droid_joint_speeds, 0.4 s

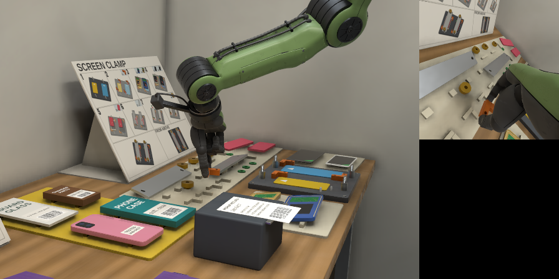R joints -2 30 69 -92 117, 269 -494 64, -11 4 -99, -57 -82 3, 16, tips 15 25 124, 15 67 126, 6 45 63, -10 42 56. Torso joints 931. Base. Camera 756 454 345, -45 -87 -20, -89 45 4

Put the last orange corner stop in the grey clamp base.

[-0.64, 0.18, 0.49, 0.45, -0.27, 1.00, 0.000, 0.000, 0.000, 0.000, 0.000, 0.000, 0.000, 0.000, 0.000, 0.000, 0.000, 0.000, 0.000, 0.000, 0.000, 0.000]
